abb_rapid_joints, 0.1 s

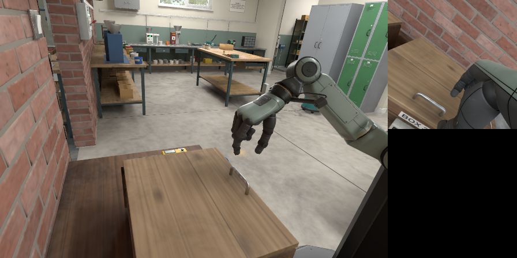R joints 40 0 128 26 -92 -30, 482 -194 254, 11 0 -99, 99 0 11, 35, tips 20 17 149, 20 90 150, 8 52 89, -13 48 80. Torso joints 690. Camera 834 250 568, -34 -83 -43, -94 35 6
MoveAbsJ [39.9,0.5,127.8,26.0,-92.2,-30.3], vmax, fine, tool0;
g_MoveTo 35.2;
Set_thumb [19.7,16.8,148.8];
Set_index [20.0,90.1,150.1];
Set_middle [7.8,52.1,89.4];
Set_ring [-13.1,48.5,79.6];
Set_torso [689.8];

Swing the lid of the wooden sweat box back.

MoveAbsJ [35.7,-1.1,127.3,23.9,-87.9,-28.2], vmax, fine, tool0;
g_MoveTo 21.8;
Set_thumb [19.7,26.8,148.8];
Set_index [20.0,79.1,150.1];
Set_ring [-13.1,48.5,79.5];
